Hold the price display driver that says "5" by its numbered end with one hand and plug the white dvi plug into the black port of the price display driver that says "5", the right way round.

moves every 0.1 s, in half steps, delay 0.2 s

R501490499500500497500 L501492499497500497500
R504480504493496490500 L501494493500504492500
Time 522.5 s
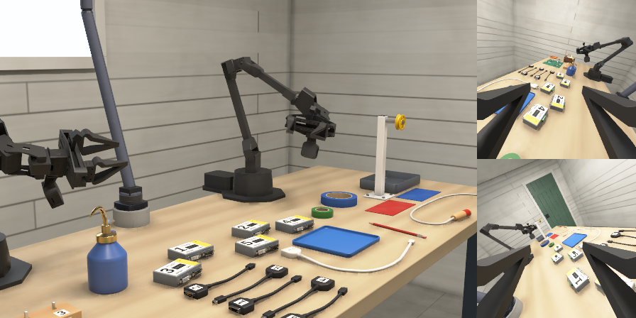C510 R438552541584508553547538420066 L540555654461515409408489538066

R509468514480488481500 L501498482504510482500
R519454526460480467500 L501506465508522469500
R529446539444472455500 L499514449513532457500
R538448544434468448500 L497522436517540450500
R545456543427468444500 L496530429520546444500
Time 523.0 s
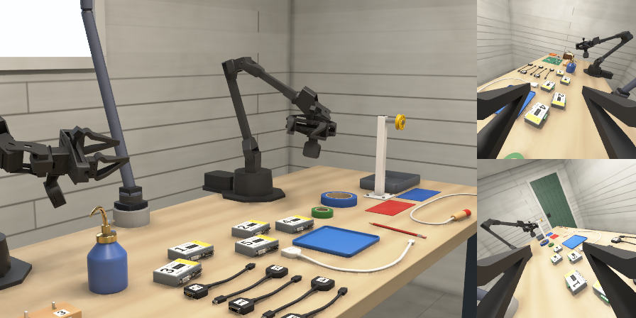C510 R438550542583507556552527419066 L539556652458520411409494542066

R550468540424470444500 L494534422520550442500
R555480536421470441500 L495536418518552440500
R559494534421472441500 L494536417516552437500
R560506530422472439500 L494536417513550437500
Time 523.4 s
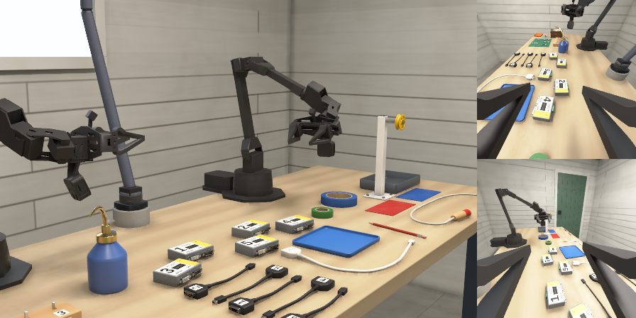C510 R444545549575509566566479428066 L538562642447542426422510562066

R563518527422472439500 L493536418511550439500
R564528525424472441500 L493536418510550438500
R567536523424470441500 L494538414507552438500
R568540518424470441500 L497540411506552436490
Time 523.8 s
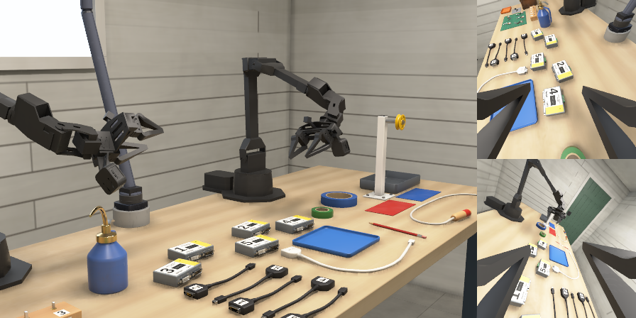C510 R453547553568517572560432459066 L537569630446566447448523582066

R570546514424470441500 L495540407503550436500
R568550513425470439500 L492538404500550436500
R565554513425468439500 L489530401497550436500
R564558511427466441500 L486524398497552436500
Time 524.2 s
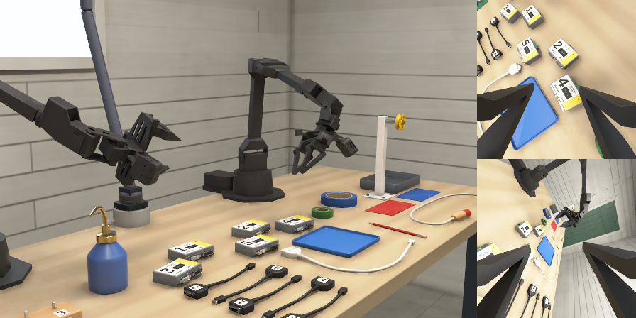C510 R463556556563527573537407503066 L536578617459584466481529594056

R564560511425464442500 L482518397494552436500
R564560508425464442500 L478516396492552437500
R565558510427462441500 L475512396490550438500
R570556511428460442500 L474508394487550438500
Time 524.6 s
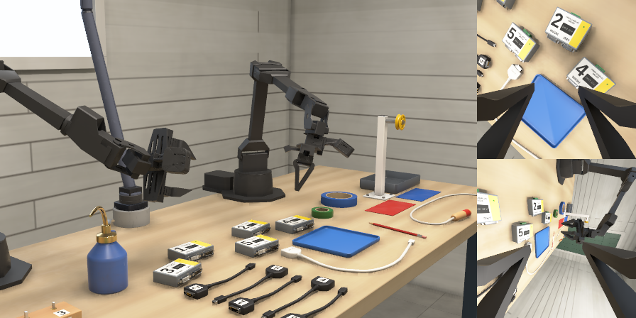C510 R472567557559538571502411546066 L533585603481595476517527595056

R571556513429458444500 L469504396487550438500
R572558511429458444500 L468502397486550439500
R572560514429458444500 L469502399487548444500
R573558517434458445500 L474506400488544449500
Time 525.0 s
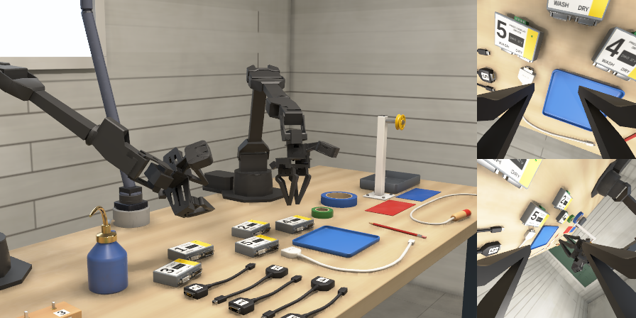C510 R482579558558548566464442573066 L529590588506597476550518585056

R571554524444464452500 L482510411488536461500
R570546534458472463500 L493516427488526472500
R562532537473482474500 L507516446490514482500
R550518540 L520512461
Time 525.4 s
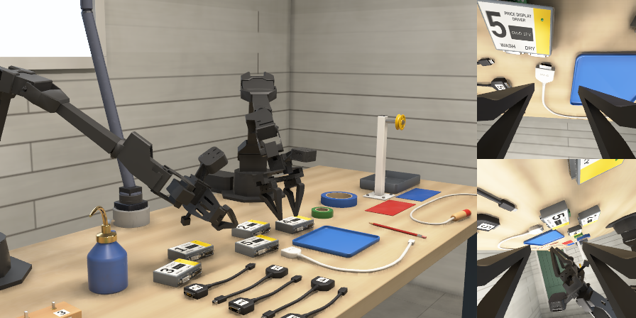C510 R492591560558556560435486575066 L525595575526591469572504570056

R536502532 L522502474
R525492521
L517480485
hold
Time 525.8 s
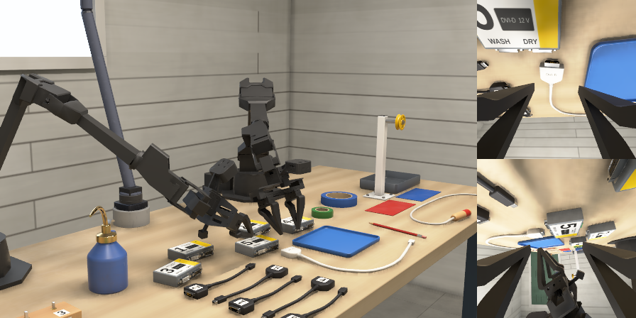C510 R499599565558558558429500571066 L526601569530589466576499565056

hold
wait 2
L481452488492504500500
L460438487492506503500
L464454485
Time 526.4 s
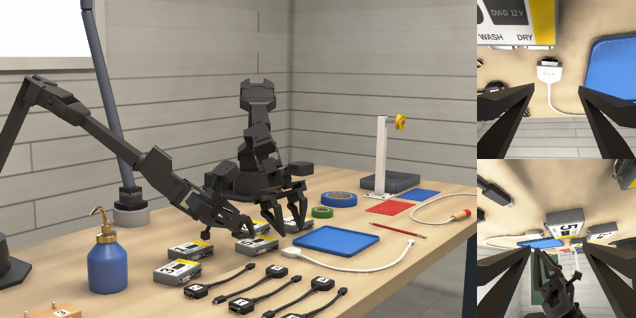C510 R500600566558557558429501571066 L527601569530589466576499565056

L477476481492504503500
L494484480
hold
hold
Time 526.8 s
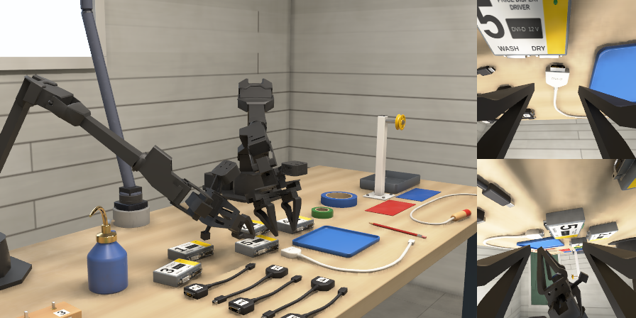C510 R500599566558557558429501571066 L523601569528589465577500564056

hold
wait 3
R513486515498496493500 L512486484494500500500
R515496525497492492500 L519494480
R518506536496488490500 L525502477
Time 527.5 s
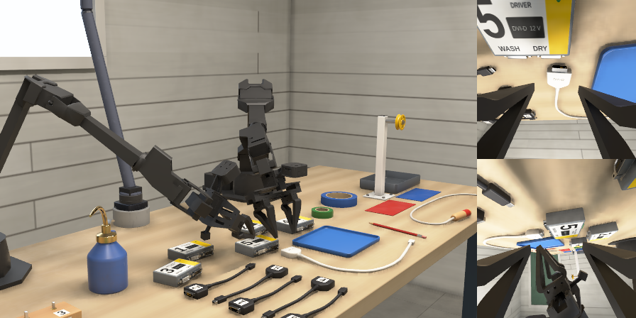C510 R500599566558557558429501571066 L523602568528589465577501563056

R519512543494488492500 L529506475
R522514546496488493500 L528508474
R525512543496490493500 L523510473
R525510538 L521506473
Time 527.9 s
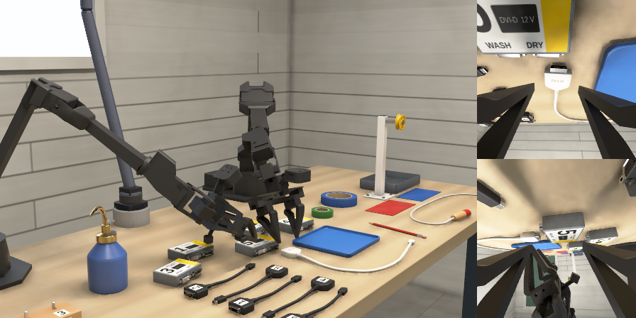C510 R501603569556558559426503567066 L525605567528590465577501563056

R526506531 L518500476
R525500524 L515492478
R523494516 L514486483
L511482483
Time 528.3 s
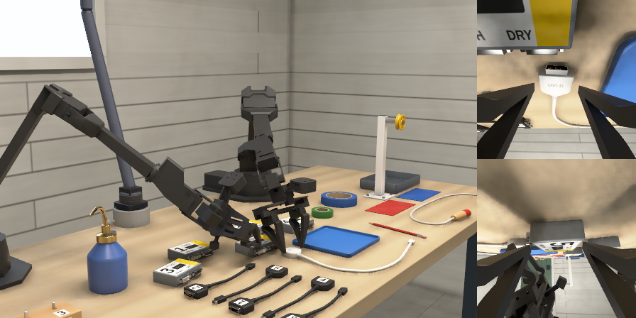C510 R503608574554559560424505564066 L528610565528590465577501563056

R513488510501498496460 L508478486493500499460
R510488507501498496460 L507476484493500499460
R509488505501500496460 L505476486493500499460
R509488503501500496490 L507476487493500499460
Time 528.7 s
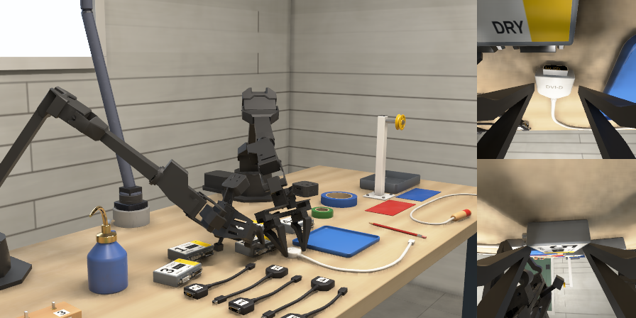C510 R505609576554558560423506564064 L529612564528590465577501564054

R507488501501500496490 L507476487493500499490
R506488503500500497490 L507476487494500500490
L505476489494500500490
hold
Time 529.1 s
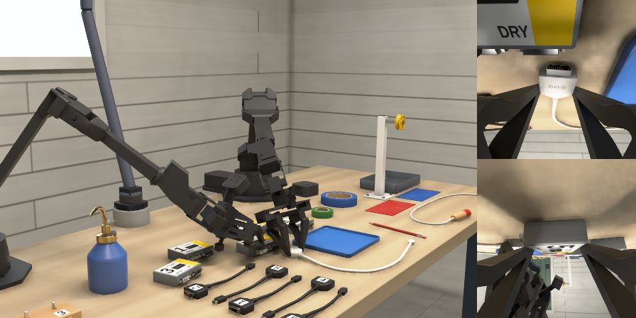C510 R505609576555558560423506564059 L529612564528589465577501563039

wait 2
L510466487496498499500
R506490503 L510458484499496499500
R501502499500500500500 L502456480497490497500
R496514496499500504500 L494460478494486497500
R489528495499500507500 L485468481494486497500
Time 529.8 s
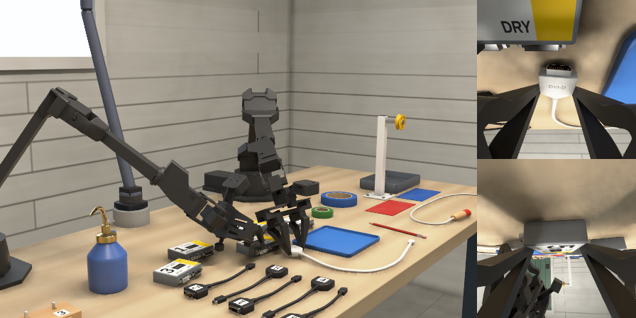C510 R505609576555558560423506564059 L529611564528590467577500564039

R481540491499500510500 L480472483493490499500
R481542491 L479462488490496499500
L483454489487498499500
L487452493
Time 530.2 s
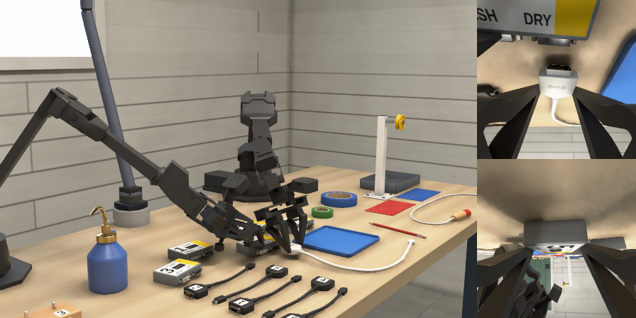C510 R505609576554558561423506564059 L528609563531590469572499570039

L487450496
hold
hold
hold
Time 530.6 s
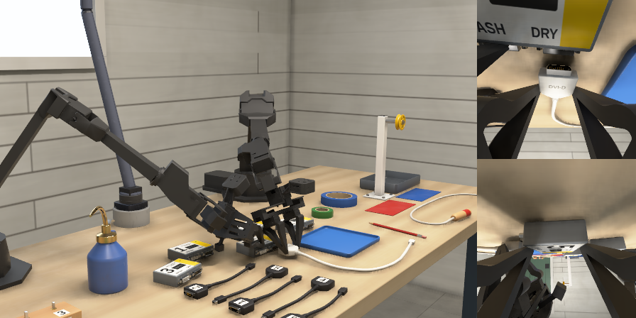C510 R505609576554558561423506563059 L526610563532590469571499571039

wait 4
L491448492
L490450493
L487450496
L486448495
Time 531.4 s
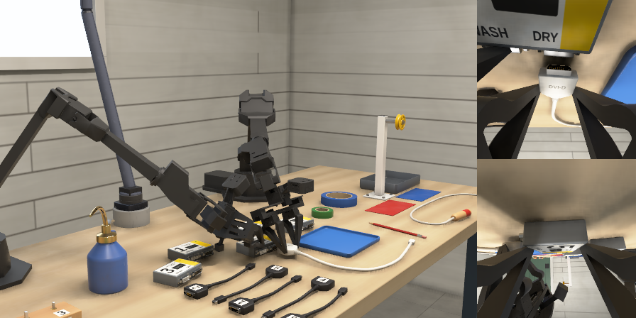C510 R505609576554558561423506563059 L526610563532590469571499570039

hold
hold
hold
hold
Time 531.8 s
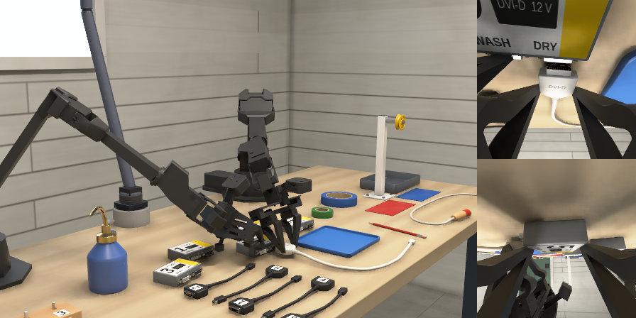C510 R505609576554558561423506563059 L525610564532589469571499570039

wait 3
L497452492487498505500
L500456494483498509500
L501456493483496509500
hold
L508450491
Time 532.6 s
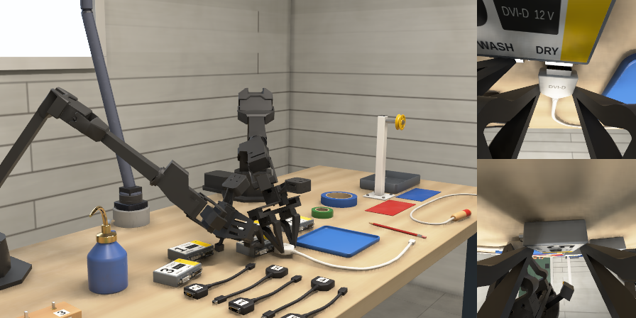C510 R505609576554558561423506563059 L524610565530590468571501570039

hold
hold
hold
hold
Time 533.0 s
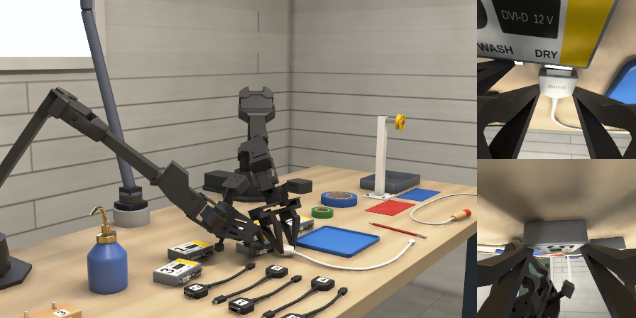C510 R505609576554558561423506563059 L524611565529590467570504571039

L501448490490500499500
L497446494489502497500
R481542488497502511500 L494446494
R484540482497504511500 L486450495490502499500
R494536466497508509500 L470458496492502500500
R504530446496514507500 L453464502496502502500
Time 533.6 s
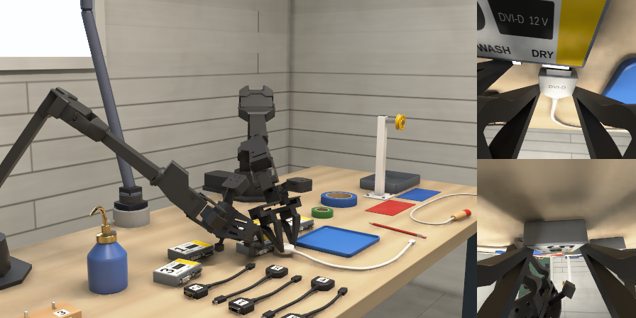C510 R505609576554558561423506563059 L524610566529589466571503571039

R517526425496520504500 L434470511497502503500
R529520398494526503500 L410478519502504504500
R542510358494536500500 L376490528506512506500
R555500318494546497500 L347498533510518507500
